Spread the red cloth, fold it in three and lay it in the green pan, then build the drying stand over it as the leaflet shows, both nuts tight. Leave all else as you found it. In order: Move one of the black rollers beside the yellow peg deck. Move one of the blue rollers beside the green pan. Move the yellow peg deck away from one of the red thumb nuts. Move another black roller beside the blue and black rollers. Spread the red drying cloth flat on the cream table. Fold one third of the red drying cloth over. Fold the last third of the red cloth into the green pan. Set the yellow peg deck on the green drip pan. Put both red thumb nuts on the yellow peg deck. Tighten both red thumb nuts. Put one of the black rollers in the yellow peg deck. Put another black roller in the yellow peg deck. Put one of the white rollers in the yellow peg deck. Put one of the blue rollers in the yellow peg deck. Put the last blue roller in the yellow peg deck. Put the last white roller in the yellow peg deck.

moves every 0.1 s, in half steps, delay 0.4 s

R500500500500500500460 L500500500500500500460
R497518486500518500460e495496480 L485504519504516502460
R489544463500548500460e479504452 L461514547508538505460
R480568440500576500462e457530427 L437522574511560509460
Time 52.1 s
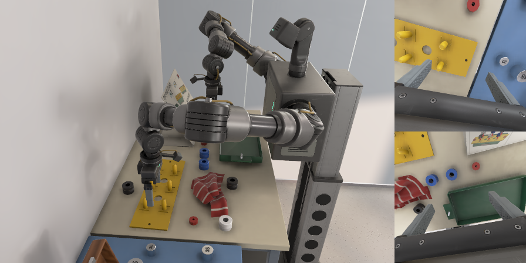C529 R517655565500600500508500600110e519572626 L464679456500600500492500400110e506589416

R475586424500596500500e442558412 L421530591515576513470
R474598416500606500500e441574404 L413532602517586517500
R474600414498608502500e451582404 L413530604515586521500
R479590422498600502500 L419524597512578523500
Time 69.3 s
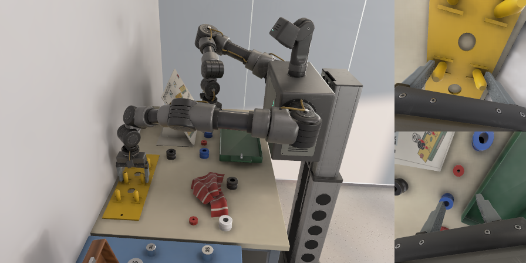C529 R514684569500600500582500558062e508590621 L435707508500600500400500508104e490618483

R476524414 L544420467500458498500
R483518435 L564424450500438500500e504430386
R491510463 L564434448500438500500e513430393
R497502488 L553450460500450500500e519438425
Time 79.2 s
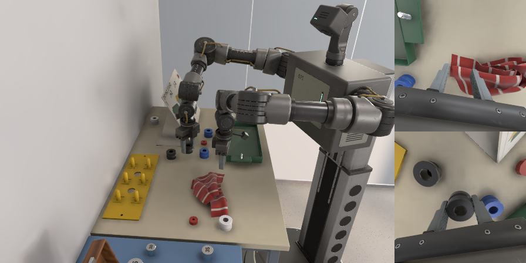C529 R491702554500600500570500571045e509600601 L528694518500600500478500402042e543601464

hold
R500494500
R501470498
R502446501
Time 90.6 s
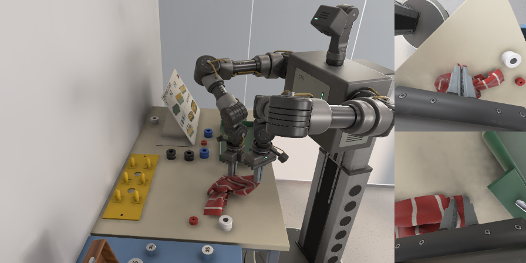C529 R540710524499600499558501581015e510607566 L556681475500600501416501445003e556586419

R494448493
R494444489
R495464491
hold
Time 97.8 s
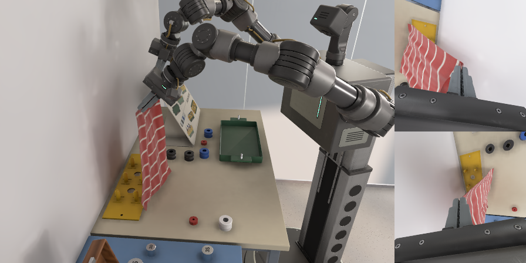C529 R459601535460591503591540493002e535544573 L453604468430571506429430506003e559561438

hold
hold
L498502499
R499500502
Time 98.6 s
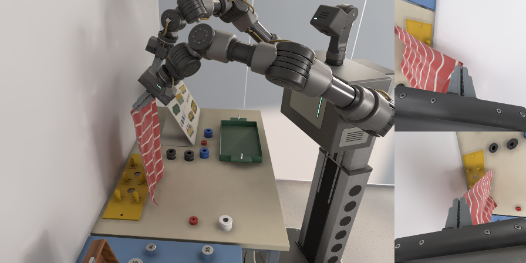C529 R459601535459591503591541493002e534544572 L453604468429571506430429506003e559561439

hold
hold
hold
hold
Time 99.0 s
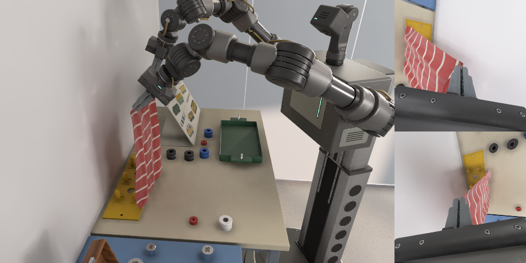C529 R458601535459591503591541493002e534544572 L453604468429571506430429506003e559561439

hold
hold
hold
hold
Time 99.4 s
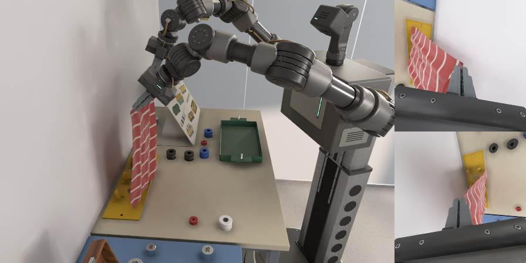C529 R458601535459591503591541493002e534544572 L453604468429571506430429506003e559561439

hold
hold
hold
hold
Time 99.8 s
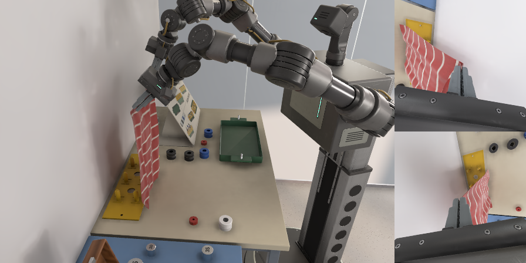C529 R458601535459591503591541493002e534544572 L453604468429571506430429506003e559561439

hold
hold
hold
hold
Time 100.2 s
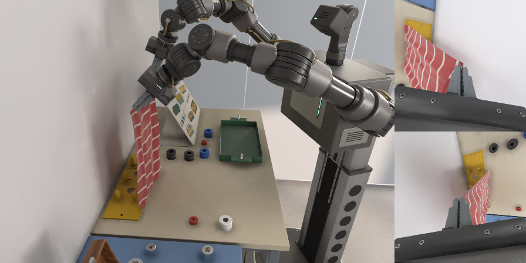C529 R458601535459591503591541493002e534544572 L453604468429571506430429506003e559561439

hold
hold
hold
hold
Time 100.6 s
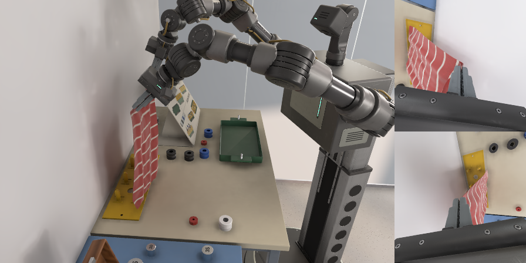C529 R458601535459591503591541493002e534544572 L453604468429571506430429506003e559561439

hold
hold
hold
hold
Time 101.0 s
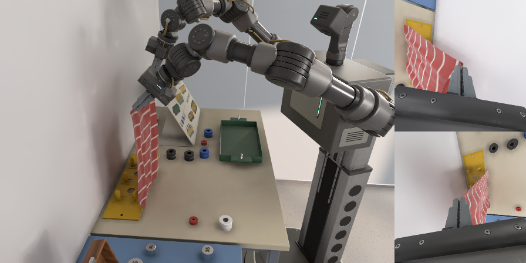C529 R458601535459591503591541493002e534544572 L453604468429571506430429506003e559561439

hold
hold
hold
hold
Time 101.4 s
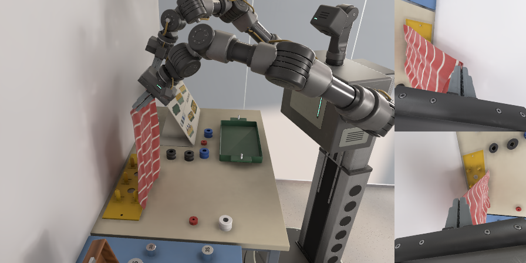C529 R458601535459591503591541493002e534544572 L453604468429571506430429506003e559561439

hold
hold
hold
hold
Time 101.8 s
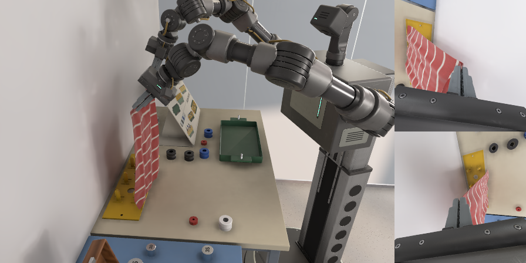C529 R458601535459591503591541493002e534544572 L453604468429571506430429506003e559561439

hold
hold
hold
hold
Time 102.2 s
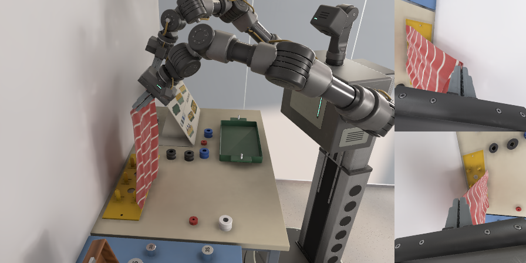C529 R458601535459591503591541493002e534544572 L453604468429571506430429506003e559561439

hold
R535504500500500496500 L535514500499500493500
R572510500499500493500 L571532499497500483500
R606528498499500488500e524468559 L606554500498500475500e526482452
R628552499498500484500e519476559 L627574501498500471500e526490448
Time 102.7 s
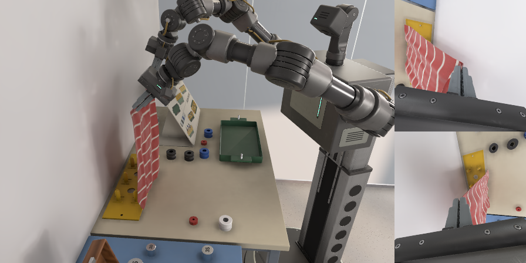C529 R458601535459591503591541493002e534544572 L453604468429571506430429506003e559561439

R642586496498500481500e501496560 L636594496498500466500e523504445
R645612491498500481500e482518549 L634610490497502463500e516518446
R642630488498500479500e466534526 L628618488497502463500e510526450
R643638486498500479500e457544502 L630626484496500465500e504536453
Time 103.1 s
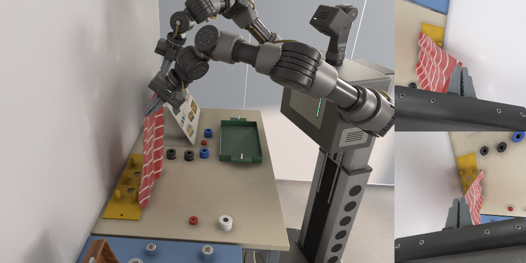C529 R474605535464593503593536493002e538539583 L468613468439579505421438506003e563559430

R646642483498500479500e453554478 L635632484496500465500e498546457
R650644480498502479500e444572455 L635632482498500466500e493554462
R650648480498502479500 L635634482499500464500e491560467
R647650481498500479500 L633636483499500464500
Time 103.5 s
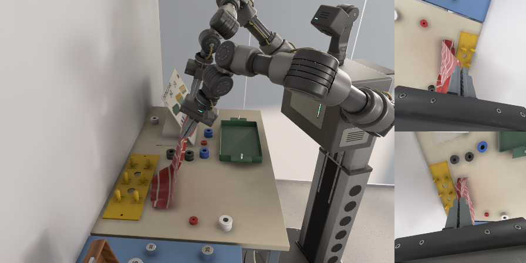C529 R504629533476597502597524492002e532545589 L496635467459591503409458508003e566564418

R642648483498500479500 L628636484498500466500
R639646484498500481500 L626634485496500470500
R627632487497500488500e497626367 L613618488498500479500
R615620489e514624368 L603608490499500488500
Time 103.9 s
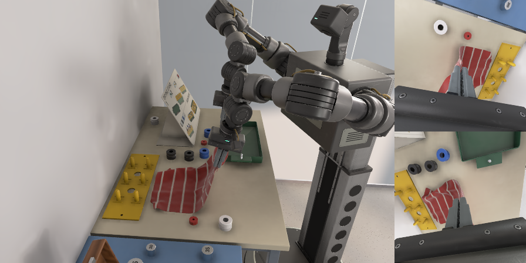C529 R534659530488599501599512492002e521561575 L524663463481598502402481508003e564576411

R595610490499500497500e528626385 L585602492
R571600493e525626421 L563592496
R547578497e520602452 L543572497
R524548500e510574483 L524546500
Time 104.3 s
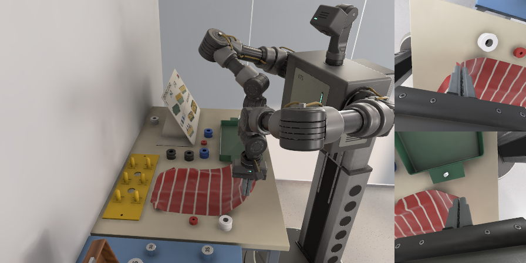C529 R562689527499600500600501492002e519588547 L549690460499600500400499508003e561595407

R511528500e499554502 L511528500
R506520501500500500510e496544509 L506518501500500500512
R502510501500498500507 L504508500
R504508502500498500510 L510506498500498500522
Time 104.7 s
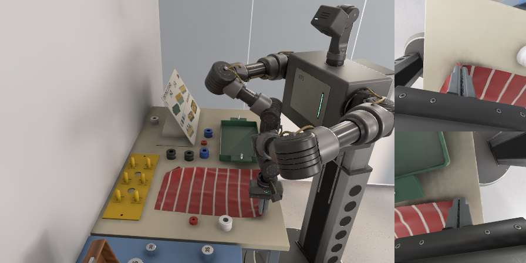C529 R576707525500600500600500492002e524609535 L561707459500600500400500508003e561609406

R502506501 L512504499
R504506500501500498507 L512504499501500498512
L514504498
R504506500500500500504 L514504498500500500511
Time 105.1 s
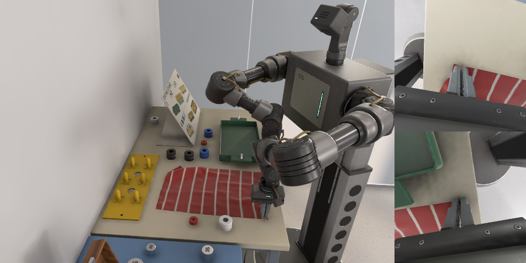C529 R577710525500600500600500492011e523614536 L563710460499600500400499508016e561611406

L514504498
R504506500501500498503 L512504497500502500511
R504506500 L512506497501500498500
R504506500 L512506499
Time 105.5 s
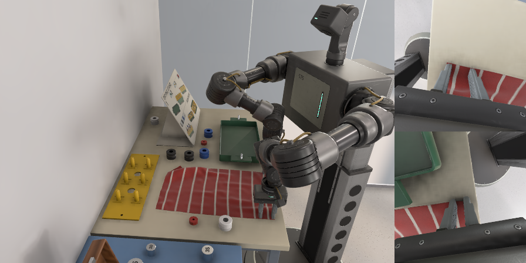C529 R578710525500600500600500492019e524615535 L565710459500600500400500508041e562612406

hold
L505504498498502499500
R502496501 L503494499
R502482501 L503480499e495476502
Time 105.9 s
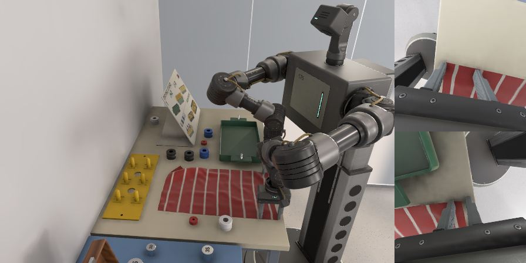C529 R578710525499600500600501492023e525615534 L568710459500600501400500507055e562612405

R499464502 L500462500
R496450500500500500528 L497450501500500500494
R480448500 L482448505
R462452501 L466452507
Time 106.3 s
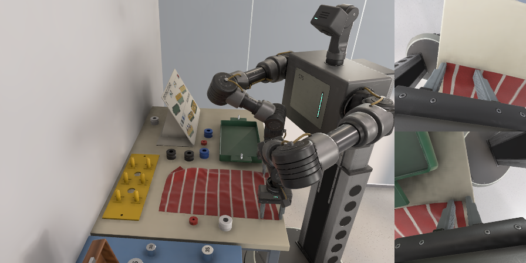C529 R579709525500600500600500492022e525613534 L569709459500600500400500508056e562610406

R434456501 L442456511
R410462501 L423462515
R388468500 L404466518e489464524
R379472500 L396472521e483470532
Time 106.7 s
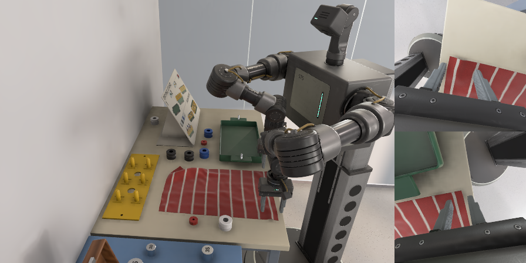C529 R576699525500600500600500492045e522602538 L566699459500600500400500508050e562600406

R394480500 L411480517e483480532
R423488500 L437488513
R461496498 L467494505
R488498497
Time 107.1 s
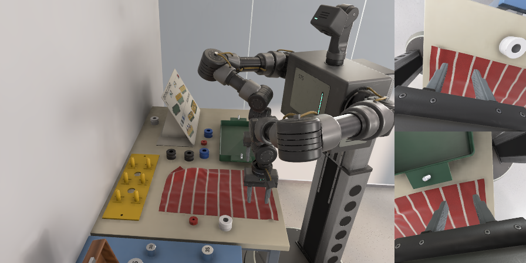C529 R556692525500600500600500492050e513594561 L549691462500600500400500508050e559593411

hold
hold
hold
hold
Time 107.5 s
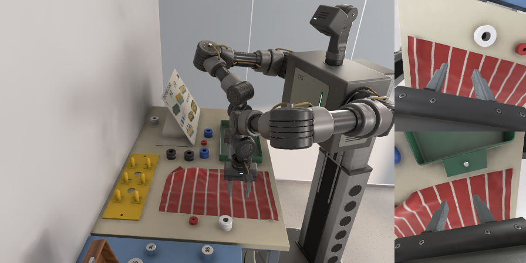C529 R542689525500600500600500492050e511592569 L538689465501600500400501508050e557592414

R464506506500508500464
R426510508500516500500e492502542 L500500500
R393514513500522500500
R374516515500526500500
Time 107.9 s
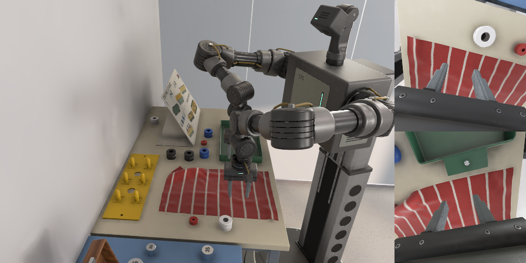C529 R543689525500600500600500492050e511592569 L538689464500600500400500508050e558592414

R365518518500528500500 L500502500
R363516517499528502500
R365516516499528502500
R371514514499528502500
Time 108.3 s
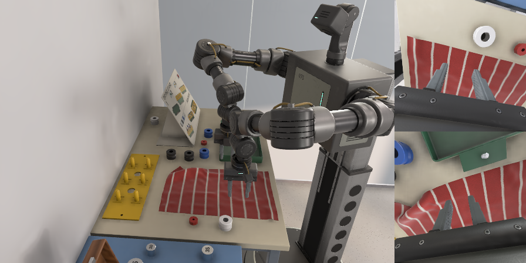C529 R526691526500600500598500480018e509594579 L538689464500600500400500508050e557592414

R387512512499524502500
R412510510501518503500
R452506504501510503500
R483502499
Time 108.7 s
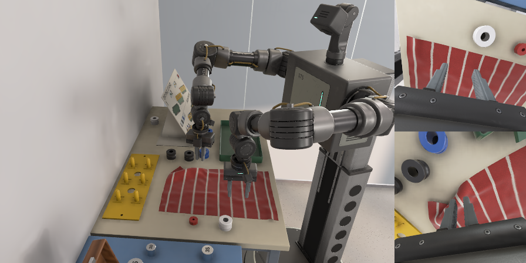C529 R498695530501600500592499461014e509598583 L538689464500600500400500508050e557592414

hold
hold
R502500501500500500500
hold
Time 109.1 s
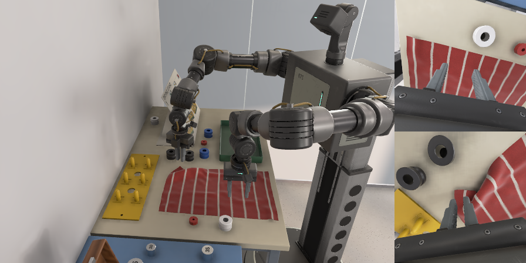C529 R482697531500600500587500451014e509600580 L537689464500600500400500508050e557592414

R500512500
R501534498
R502548496
R502552496
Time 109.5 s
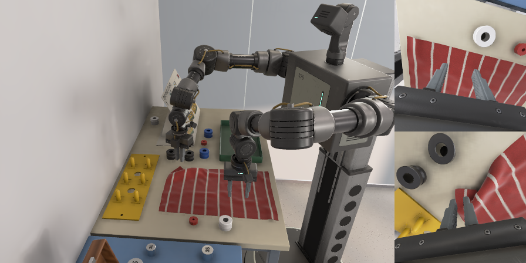C529 R482697531500600500587500451014e509600580 L538689464500600500400500508050e557592414

R501544498e498524490
R502536501
R494520504500492500500
R484508510500478500500
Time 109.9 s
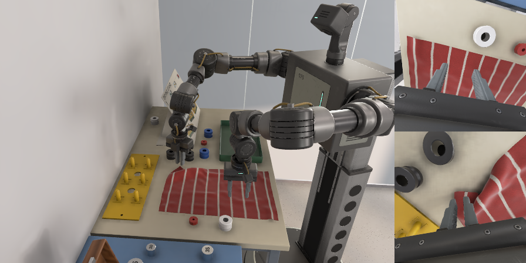C529 R482704531500600500587500450014e508606578 L538689464500600500400500508050e557592414

R477506516500468500500
R472506518500464500500
R472506518500462500500
R470506517500460500500e498510499
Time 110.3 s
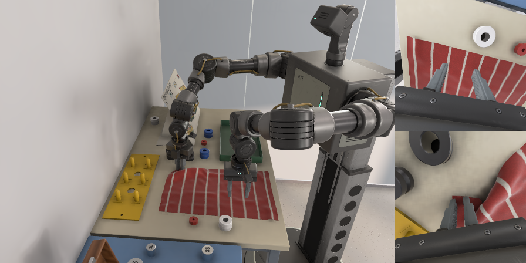C529 R482710531500600500589500454014e509608576 L538689464500600500400500508050e558592414

R471506515500460500500e499512497
R470506513500460500500e499514493
R478496510502468501500e500506496
R491478505
